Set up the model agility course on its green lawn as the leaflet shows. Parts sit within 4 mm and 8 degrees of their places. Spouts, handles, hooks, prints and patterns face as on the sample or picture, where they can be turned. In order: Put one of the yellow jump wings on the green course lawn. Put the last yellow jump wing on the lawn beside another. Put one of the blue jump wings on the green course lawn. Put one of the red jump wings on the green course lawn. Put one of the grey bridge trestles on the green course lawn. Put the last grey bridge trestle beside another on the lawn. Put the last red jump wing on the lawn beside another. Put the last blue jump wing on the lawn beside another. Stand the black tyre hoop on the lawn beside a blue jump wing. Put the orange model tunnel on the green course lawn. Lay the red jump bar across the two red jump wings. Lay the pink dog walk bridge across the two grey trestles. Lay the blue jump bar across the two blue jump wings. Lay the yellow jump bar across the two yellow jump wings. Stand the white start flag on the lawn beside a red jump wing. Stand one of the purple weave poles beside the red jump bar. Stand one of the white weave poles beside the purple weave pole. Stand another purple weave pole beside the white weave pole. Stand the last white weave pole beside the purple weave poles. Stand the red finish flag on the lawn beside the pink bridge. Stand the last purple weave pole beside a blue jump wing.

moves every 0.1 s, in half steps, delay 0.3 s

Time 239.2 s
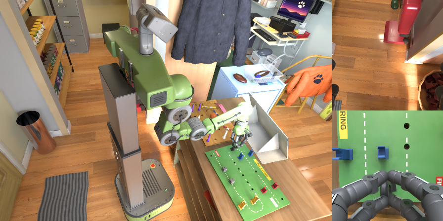C545 R629746431511597478406503465000t518494646i518506647m482506647r482495645e551699417 L429697605484587547595500531126t518574647i518426647m482426647r482574647e461693521

Rt500502499i500496498
R493542493r500500503
Rm500492497
Rr500500503
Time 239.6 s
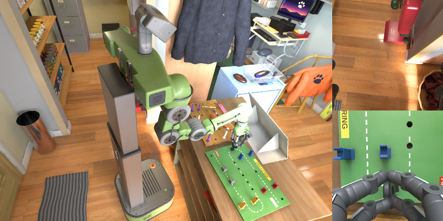C545 R629747431513597479406505465000t518493646i518506646m482508647r482498641e551700417 L428697605485587547595500531126t518574647i518426647m482426647r482574647e461693521

Rr500500503
Rm500493498
R491534492t500502499
R491524492m500494498r500500503
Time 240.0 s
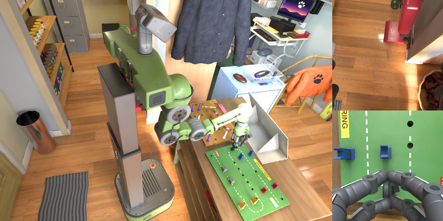C545 R630747431513597480406505465000t518493646i518506646m482507647r482497641e552701417 L429697605485587547595500531126t518574647i518426647m482426647r482574647e461693521

R489516492
R489512492
R489510494
R487512494m500494498r500499503
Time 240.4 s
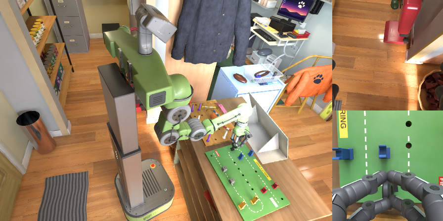C545 R629747430512597479406504466000t518493646i518506646m482507647r482496641e551700417 L429697605485587547595500531126t518574647i518426647m482426647r482574647e461693521

R487512494
R487512494
R487512494m500494498
R489512494m500494497
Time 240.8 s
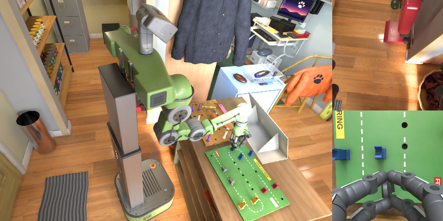C545 R627747430511597478406503465000t518493646i518506646m482508647r482497642e550700416 L429697605484587547595500531126t518574647i518426647m482426647r482574647e461693521

R491512494m500494497
R495512495m500494497r500497502
hold
hold
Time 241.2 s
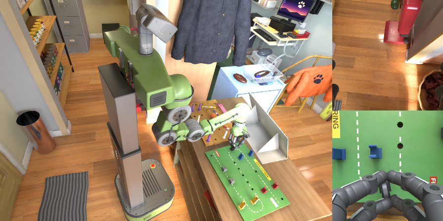C545 R625747429511597478406503465000t518493646i518506646m482509647r482498642e548701416 L429697605485587547595500531126t518574647i518426647m482426647r482574647e461693521

Rm500494498
R501506496
R499502496r500496503
R499502496500500498500
R498502498501498496500m500496498
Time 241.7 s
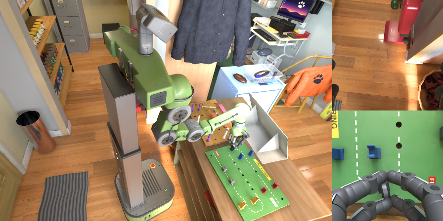C545 R624747429511597478406503465000t518493646i518506646m482509647r482498641e547701416 L429697605485587547595500531126t518574647i518426647m482426647r482574647e461693521

R498502498503496494500
R498502498505496493500t500502499i500497499
R499504496506496489500
R497504495506494487500
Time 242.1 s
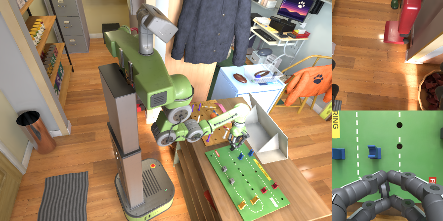C545 R624747429513597479407504464000t518493646i518506646m482508647r482496642e546701415 L429697605484587547595500531126t518574647i518426647m482426647r482574647e461693521

R497504495506492485500i500496498
R497504495508492485500
R496502497508494485500
R496502497509494483500
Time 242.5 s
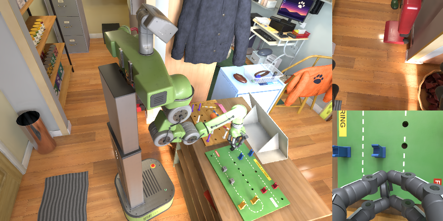C545 R624746429521596484409514461000t518493646i518506646m482508647r482495643e542704413 L429697605484587547595500531126t518574647i518426647m482426647r482574647e461693521

R497502495507492483500
R497502495506492485500m500497499r500501500
R497502495506494485500
R496500497506494485500m500496499
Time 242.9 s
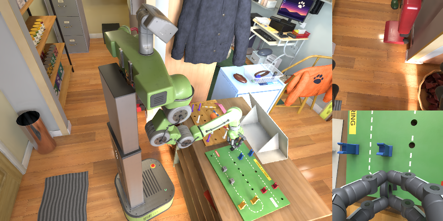C545 R624747429533594491413526458000t518493646i518506646m482507646r482494644e535708410 L429697605484587547595500531126t518574647i518426647m482426647r482574647e461693521

R496500497506494487500r500502500
R498500498506496489500
R498500498504496490500
Ri500497499
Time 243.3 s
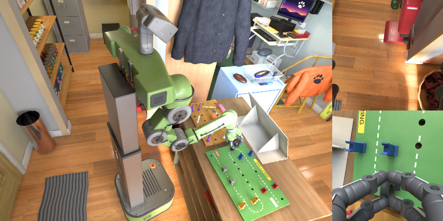C545 R624747429543590497419537455000t518493646i518506646m482506646r482493644e528711408 L429697605484587547595500531126t518574647i518426647m482426647r482574647e461693521

Rt500498499i500501499m500501499r500498500
Rt500492500i500509500m500510500r500490501
Rt500488501i500513501m500515501r500486502
Rt500490501m500513501r500488501
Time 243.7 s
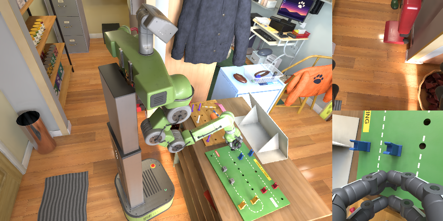C545 R624747429548588500422542454000t518493646i518506646m482506647r482493645e524713406 L429697605484587547595500531126t518574647i518426647m482426647r482574647e461693521

Rr500494500
R500498498500500498500t500499500m500502500r500498500
Rr500500501
R500500498m500499500r500501501
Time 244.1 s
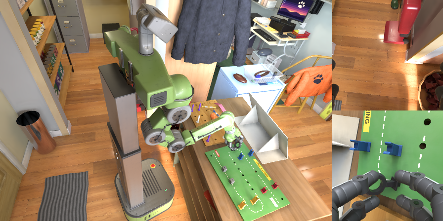C545 R624747429548588500422542454021t518481647i518518647m482520647r482480646e524713406 L429697605484587547595500531126t518574647i518426647m482426647r482574647e461693521

R502500498
hold
R502498500m500499500r500501500
hold
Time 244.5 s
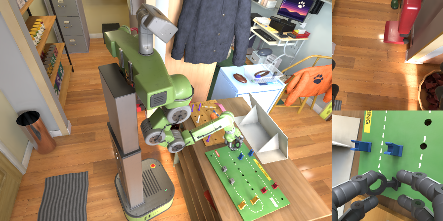C545 R624747429548588500422543454022t518481647i518519647m482520647r482480647e524713406 L429697605484587547595500531126t518574647i518426647m482426647r482574647e461693521

Rt500501500i500499500m500499500r500501500
R500500498
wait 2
R506500501499504506500t500497500i500503500m500502500r500498500
R514500504494508513500
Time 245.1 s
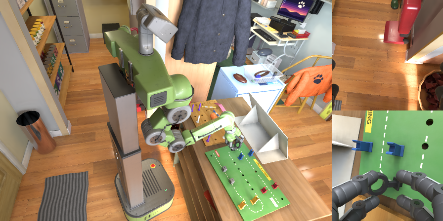C545 R625746429548588500422543454021t518482647i518518647m482519647r482481647e524713406 L429697605484587547595500531126t518574647i518426647m482426647r482574647e461693521

R523498508491510521500t500498500
R529500509488512524500
R535498510488516526500
R533498511487516528500
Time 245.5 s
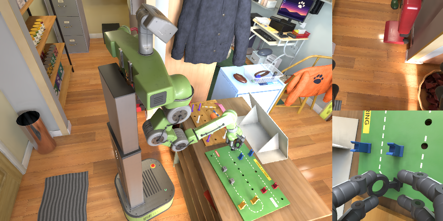C545 R626746430543590495418537456026t518479647i518521647m482520647r482480647e528712408 L429697605485587547595500531126t518574647i518426647m482426647r482574647e461693521

R531496511487516528500
R529498511488514526500
R523502506489512520500
R515506505494508515500
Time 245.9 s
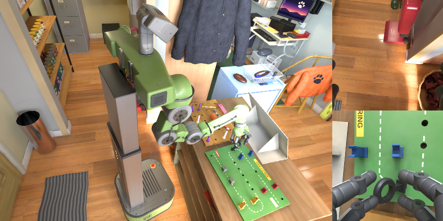C545 R633747432523596483408515463026t518479647i518521647m482521647r482479647e546705415 L429697605484587547595500531126t518574647i518426647m482426647r482574647e461693521

R506506501497504508500
hold
hold
hold
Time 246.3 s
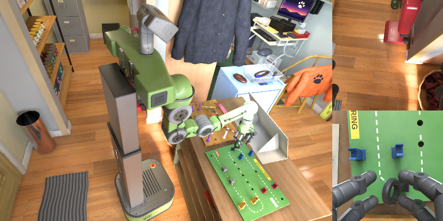C545 R637747434507597475405500470026t518479647i518521647m482521647r482479647e560697421 L429697605484587547595500531126t518574647i518426647m482426647r482574647e461693521

R498510498
R498520498
R499526496
R500524498
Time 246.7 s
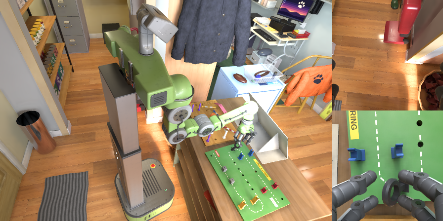C545 R637748434508597475405500470026t518479647i518521647m482521647r482479647e561697421 L429697605484587547595500531126t518574647i518426647m482426647r482574647e461693521

R498526498
R498520498
R491510494
R487498494
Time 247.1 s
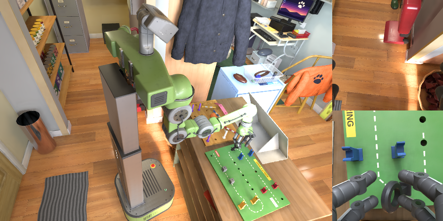C545 R637753434507597475405500470026t518479647i518521647m482521647r482479647e561699421 L429697605484587547595500531126t518574647i518426647m482426647r482574647e461693521

R485492494
R485490494
R485488492
R485488492
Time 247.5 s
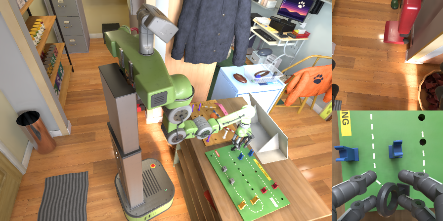C545 R635755433508597475405500470026t518479647i518521647m482521647r482479647e559701420 L429697605484587547595500531126t518574647i518426647m482426647r482574647e461693521

R485488492
R483490493
R483490493
R485490492
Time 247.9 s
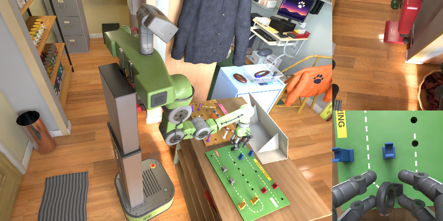C545 R632752432508597475405500470026t518479647i518521647m482521647r482479647e556701419 L429697605484587547595500531126t518574647i518426647m482426647r482574647e461693521

R485492492
R485492492
R489496494
hold
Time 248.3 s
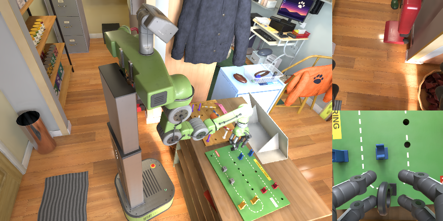C545 R629751431508597475405500470026t518479647i518521647m482521647r482478647e553701418 L429697605484587547595500531126t518574647i518426647m482426647r482574647e461693521

hold
Rt500503500i500496500m500496500r500503500
Rt500505500i500494500m500494500r500506500
Rt500505500m500494500
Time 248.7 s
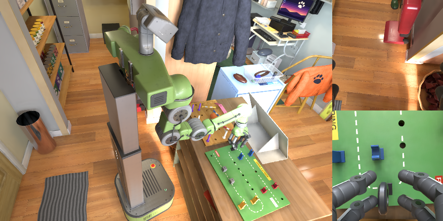C545 R627750430508597475405500470026t518479647i518521647m482521647r482479647e552701417 L429697605484587547595500531126t518574647i518426647m482426647r482574647e461693521

Rt500505500i500494500m500494500r500506500
Rt500505500i500494500m500494500r500506500
Rt500505500i500494500m500494500r500506500
Rt500505500i500494500m500493500r500503500
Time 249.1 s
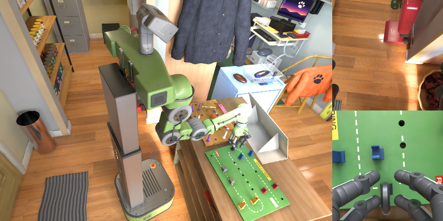C545 R628750430508597475405500470016t518484647i518516647m482515647r482484647e552701418 L429697605484587547595500531126t518574647i518426647m482426647r482574647e461693521

Rt500505500i500494500m500499499r500501499
Rt500505500i500494500
Rt500501500i500498499m500494498r500505499
Rt500505497i500491495m500485495r500513495
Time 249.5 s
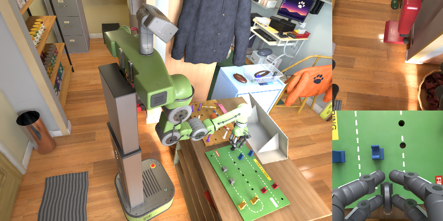C545 R627750430508597475405500470003t518491647i518509647m482511648r482486648e552700418 L429697605484587547595500531126t518574647i518426647m482426647r482574647e461693521

Rt500513492i500480488m500475488r500523489
Rt500514492i500479488m500474486r500526487
Rt500506497i500489495m500484493r500516494
Rt500499500i500498499m500492497r500508498
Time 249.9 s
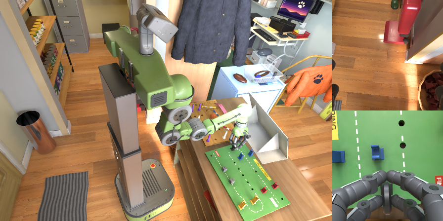C545 R628750430508597475405500470000t518493646i518505646m482510647r482487647e552700418 L429697605484587547595500531126t518574647i518426647m482426647r482574647e461693521

hold
R502502498i500498499r500508497
R504504499i500498499m500492497
R504504499t500498500i500502500m500496498r500505498
Rt500492501i500509501m500504499r500499499
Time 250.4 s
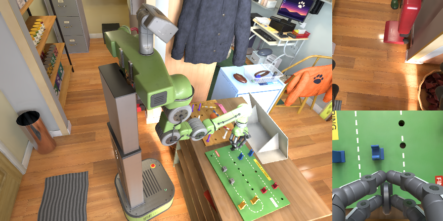C545 R628750430508597475405500470000t518492646i518505646m482510647r482486648e552700418 L429697605484587547595500531126t518574647i518426647m482426647r482574647e461693521

Rt500489501i500513501m500508499r500495499
Ri500512500m500509499r500495499
Rt500496500i500507500
Rm500503500
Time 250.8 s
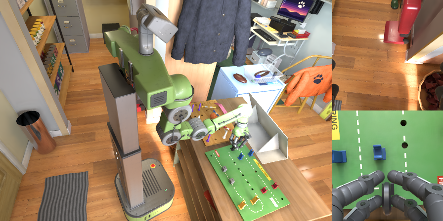C545 R628750430508597475405500470007t518487647i518510646m482512647r482485647e553701418 L429697605484587547595500531126t518574647i518426647m482426647r482574647e461693521

hold
R498498498
R498490498
R498480498
R500474498
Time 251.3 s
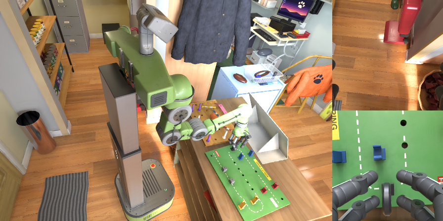C545 R628751430508597475405500470022t518481647i518519646m482519646r482481646e553701418 L429697605484587547595500531126t518574647i518426647m482426647r482574647e461693521

R500476498
R500484498
hold
hold
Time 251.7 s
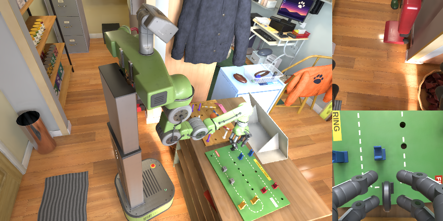C545 R628747430508597475405500470022t518481647i518519646m482519646r482481646e553699418 L429697605484587547595500531126t518574647i518426647m482426647r482574647e461693521

R498500498
Rt500503500i500498500m500498500r500502500
Rt500505500i500496500m500496500r500504500
Rt500505500i500496500m500496500r500504500
Rt500505500i500495500m500496500r500505500
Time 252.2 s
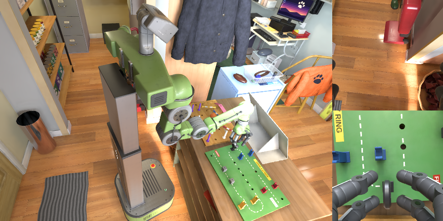C545 R628745430508597475405500470022t518481647i518519646m482519646r482481646e553698418 L429697605484587547595500531126t518574647i518426647m482426647r482574647e461693521

Rt500505500i500496500m500496500r500505500
Rt500505500i500495500m500496500r500505500
Rt500505500i500495500m500496500r500505500
Rt500505500i500495500m500496500r500505500
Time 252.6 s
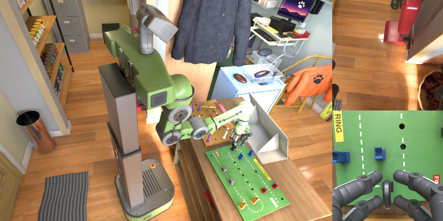C545 R628745430508597475405500470011t518487647i518514646m482515646r482486646e553698418 L429697605484587547595500531126t518574647i518426647m482426647r482574647e461693521

Rt500505500i500495500m500496500r500505500
Rt500503500i500495500m500496500r500505500
Rm500495500
R500508498t500502499i500498499m500498500r500501500
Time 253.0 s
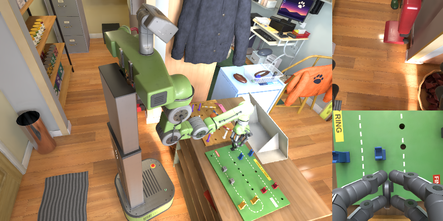C545 R628745430508597475405500470000t518494647i518509647m482510646r482492647e553698418 L429697605484587547595500531126t518574647i518426647m482426647r482574647e461693521

R500516498t500505498i500493497m500495498r500506498
R500520498t500506497r500506497
R501522496t500506498
R499526496
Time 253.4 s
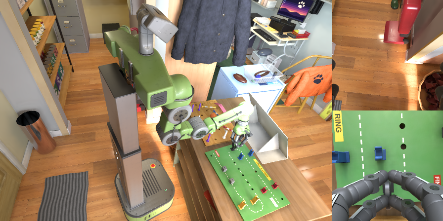C545 R628747430508597475405500470000t518494647i518508647m482508647r482494647e553698418 L429697605484587547595500531126t518574647i518426647m482426647r482574647e461693521

R499526496
hold
R496518497t500504498i500494497m500493498
hold
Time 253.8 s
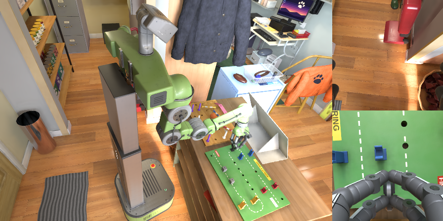C545 R629750430508597475405500470000t518496647i518507647m482509647r482494646e553700418 L429697605485587547595500531126t518574647i518426647m482426647r482574647e461693521

hold
R498500498
R496482499t500503498i500495498
R493468517502500500500t500495499i500503499m500501499r500498499
R488460539504502501500t500480500i500517500m500516500r500483500
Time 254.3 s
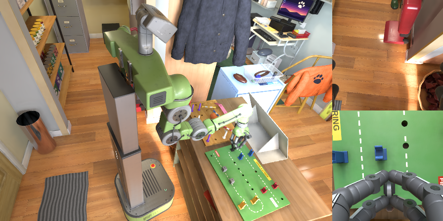C545 R629750430508597476405500470000t518496647i518508647m482509647r482494646e553701418 L429697605485587547595500531126t518574647i518426647m482426647r482574647e461693521

R477476565506502501500t500473500i500526500m500525500r500473500
R472498587508504503500t500477500i500523501m500522501r500476501
R470510597512504504500i500514500m500513500
R472510597512504504500
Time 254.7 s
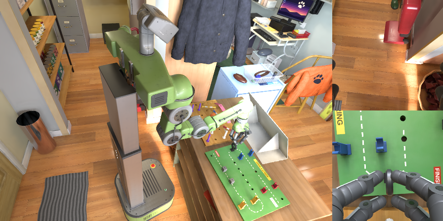C545 R627744436507597477404500471018t518483647i518516647m482516646r482486646e553698419 L430697605484587547595500531126t518574647i518426647m482426647r482574647e461693521

R472512597512504502500i500502500
R470512597512504502500i500500499m500501500
R470510597512502502500t500501500i500499500
R470508597512502504500
